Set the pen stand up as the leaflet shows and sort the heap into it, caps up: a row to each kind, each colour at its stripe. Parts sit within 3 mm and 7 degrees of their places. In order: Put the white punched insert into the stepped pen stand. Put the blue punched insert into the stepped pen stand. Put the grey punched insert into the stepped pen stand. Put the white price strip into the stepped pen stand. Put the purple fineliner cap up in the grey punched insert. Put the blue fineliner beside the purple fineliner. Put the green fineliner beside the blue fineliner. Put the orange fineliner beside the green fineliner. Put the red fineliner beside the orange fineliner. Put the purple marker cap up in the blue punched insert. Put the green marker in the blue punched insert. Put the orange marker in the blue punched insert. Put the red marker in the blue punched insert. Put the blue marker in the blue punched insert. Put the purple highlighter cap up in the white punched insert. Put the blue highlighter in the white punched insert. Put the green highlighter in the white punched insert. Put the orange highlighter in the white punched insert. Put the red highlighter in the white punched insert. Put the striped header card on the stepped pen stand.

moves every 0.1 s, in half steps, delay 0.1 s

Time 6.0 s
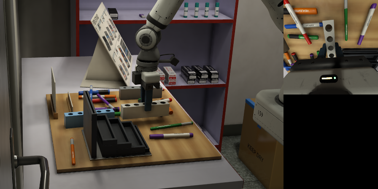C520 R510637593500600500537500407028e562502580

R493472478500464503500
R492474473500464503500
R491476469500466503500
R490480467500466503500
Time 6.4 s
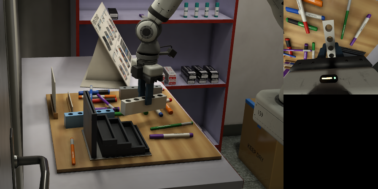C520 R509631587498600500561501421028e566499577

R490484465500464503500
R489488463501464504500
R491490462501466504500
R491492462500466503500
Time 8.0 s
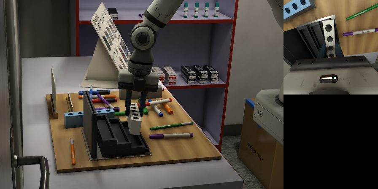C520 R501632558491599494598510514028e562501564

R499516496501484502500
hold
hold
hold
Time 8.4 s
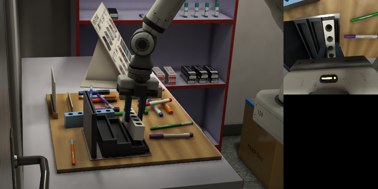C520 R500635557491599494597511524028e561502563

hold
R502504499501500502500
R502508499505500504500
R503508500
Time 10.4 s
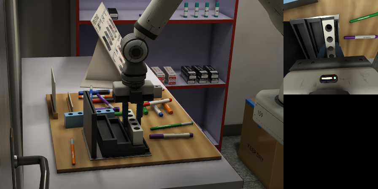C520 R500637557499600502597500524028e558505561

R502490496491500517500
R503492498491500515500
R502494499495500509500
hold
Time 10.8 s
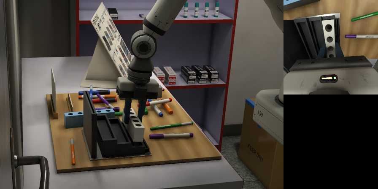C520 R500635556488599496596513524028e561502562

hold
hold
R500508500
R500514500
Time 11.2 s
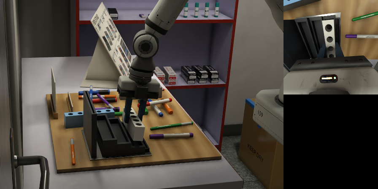C520 R500635556487599496596513524028e561502562

R501512502
R504506505
R503504508
R501506504502500496500
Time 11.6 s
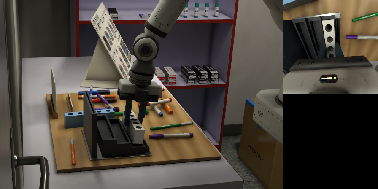C520 R500638557487599496596514524028e560503563

R498510501504500489500
R497518500506500485500
R496524498507500487500
R498520497509500493500
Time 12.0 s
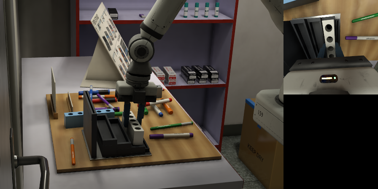C520 R500640557495600499597505524028e556507561

R498514497508500497500
hold
hold
R498504497
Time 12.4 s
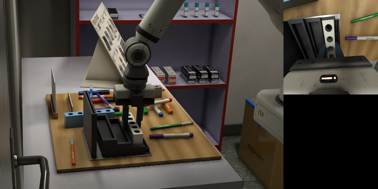C520 R500641557497600502597503524027e555507560

R498494497
R498484497
R502476499498500501500
R502480499495500506500
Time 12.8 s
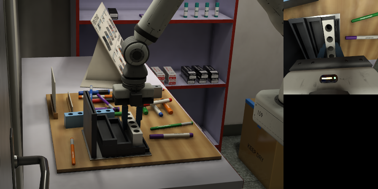C520 R499638557498600503597501524027e557506560

R502488499494500512500
R502490499493500513500
R504492499493500513500
R503494500
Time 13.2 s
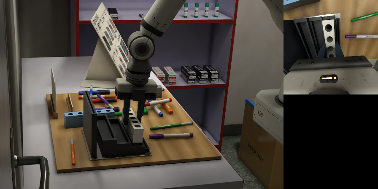C520 R500636556489599498597511524028e561502561

hold
hold
R500508500498500501500
R501514502
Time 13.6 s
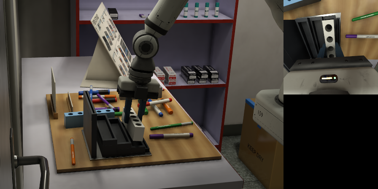C520 R500635556487599497596513524028e561502562

R502512503
R504506505
R504504505502500499500
R501506504502500496500
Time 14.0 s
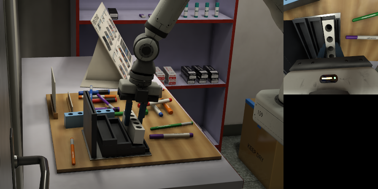C520 R500638557487599497596514524028e560503562

R498512504504500489500
R496518501505500484500
R496526498507500487500
R498524497509500493500
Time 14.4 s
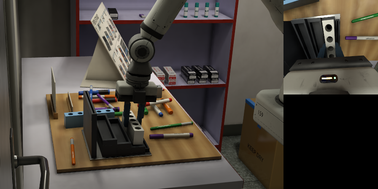C520 R500640557495600500597505524028e556507561

R498514497508500497500
hold
hold
R499506496
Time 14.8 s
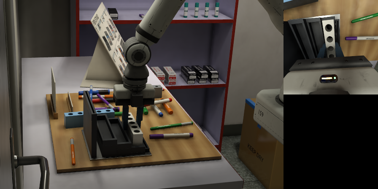C520 R500640557496600503597503524027e555507560

R499494496
R499484496
R500476500
R502480499495500506500
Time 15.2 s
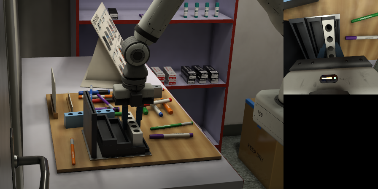C520 R499638557498600505597501524027e557506559

R502488499491500512500
R503492500493500513500
R503492500493500513500
R502494499
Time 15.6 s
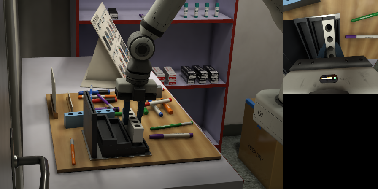C520 R500636556489599499597510524027e561502561

hold
hold
R500508500501500502500
R501514502
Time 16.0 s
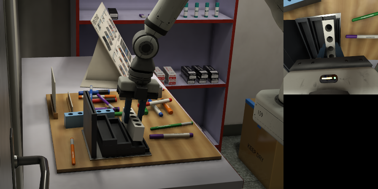C520 R500636556487599498596513524028e561502561

R502512503
R504504505
R504502505
R501504504502500496500
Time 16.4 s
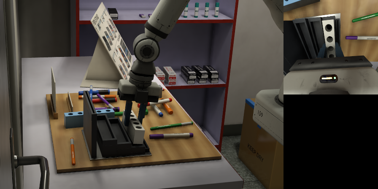C520 R500638557487599499596513524028e560503561

R497512502504500489500
R496518501505500484500
R496526498507500487500
R498522497509500493500
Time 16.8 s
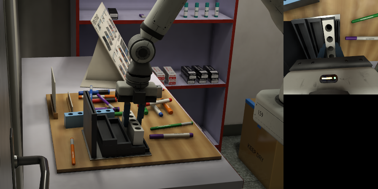C520 R500640557495600501597505524028e556507560

R498514497508500497500
hold
hold
R498506497
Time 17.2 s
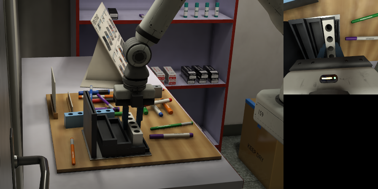C520 R500640557496600505597503524027e555507559

R498496497
R498484497
R500476497498500501500
R502480499495500506500
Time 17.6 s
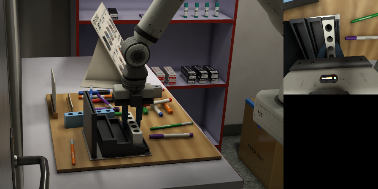C520 R499638557498600506597501524027e557506559

R503488500494500512500
R503492500493500513500
R503492500493500513500
R500494500495500509500
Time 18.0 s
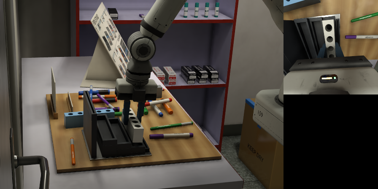C520 R500636556489599501597510524027e561502561

hold
hold
R513506497507500487500
R525512496516500478500
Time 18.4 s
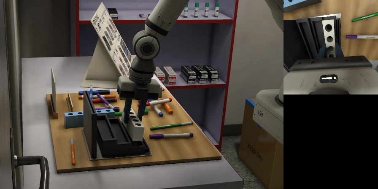C520 R500636556488599500596512524027e561502560

R518514497511500484500
R506512498504500495510
R502506503502500499508
R500502500500500500500
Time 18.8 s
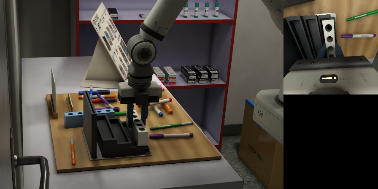C520 R503638556497600506597501524028e558504558

hold
hold
R502496499497500500500
R500492497493500498500
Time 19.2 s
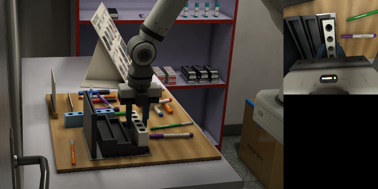C520 R503638556497600506597501524036e558504558

R500488497490500497500
R500490497492498499500
R502494499
R500498500497500500500
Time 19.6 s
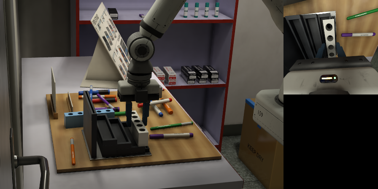C520 R503637555498600500597501525036e559503560

hold
hold
R500500500500500500465
hold
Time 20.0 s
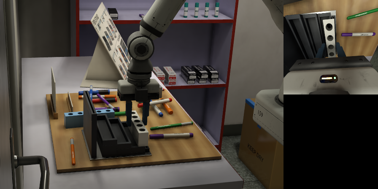C520 R503636555499600499597502525036e559503560

hold
hold
hold
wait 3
R503492500
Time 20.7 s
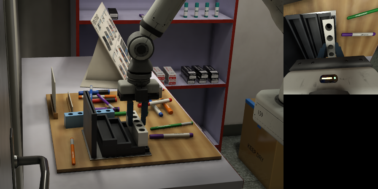C520 R503636555499600499597502525028e559503560

R501484502
R492484503496500508500
R484488505491500515500
R485494504491500515500
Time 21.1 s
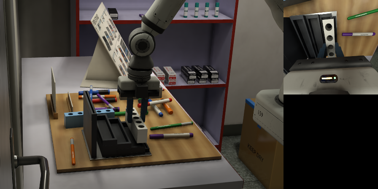C520 R502634556493600496597507525028e562501562

R488498501493500510500
R496500501495500506500
R498500501
hold
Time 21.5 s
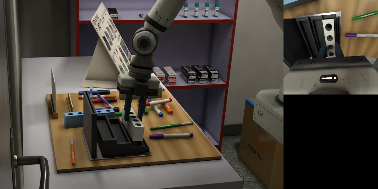C520 R500633556488599493596514524028e562501563

hold
R502508499
R503514500501500502500
R502512503
